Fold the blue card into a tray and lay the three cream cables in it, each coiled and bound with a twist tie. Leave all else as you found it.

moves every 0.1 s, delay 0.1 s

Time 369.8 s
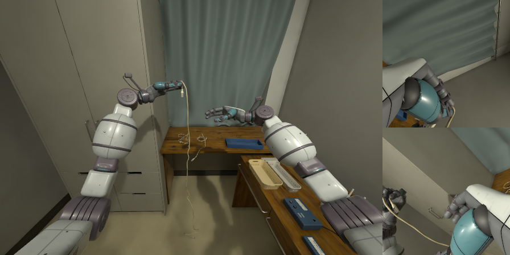C522 R528552412407517466466500594076t521510653i530606654m506606654e615596307 L485513418598482492491500400000t520450653i530437655m506438654e415606317 E500523

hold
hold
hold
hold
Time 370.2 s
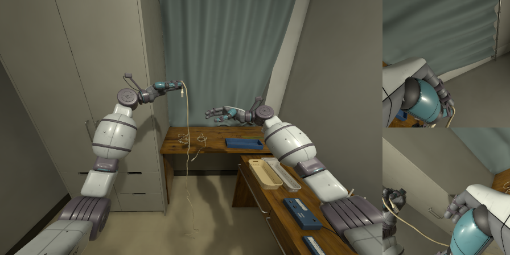C522 R528552412407517466466500594076t521510653i530606654m506606654e615596307 L485513418598482492491500400000t520450653i530437655m506438654e415606317 E500523

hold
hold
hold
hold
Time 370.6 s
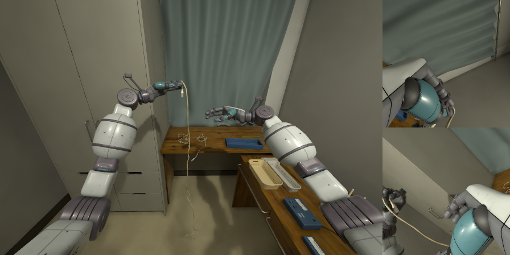C522 R528552412407517466466500594076t521510653i530606654m506606654e615596307 L485513418598482492491500400000t520450653i530437655m506438654e415606317 E500523

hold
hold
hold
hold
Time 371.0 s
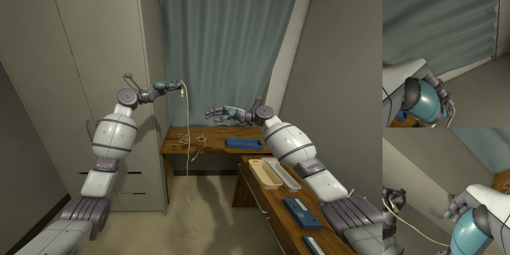C522 R528552412407517466466500594076t521510653i530606654m506606654e615596307 L485513418598482491491500400000t520450653i530437655m506438654e415606317 E500523

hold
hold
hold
R481505493
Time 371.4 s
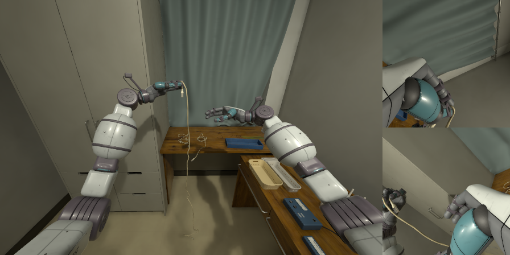C522 R528552412407517466466500594076t521510653i530606654m506606654e615596307 L485513418598482491491500400000t520450653i530437655m506438654e415606317 E500523

R462509487
R451511485499500500500
R452508488
R453508492e486507506
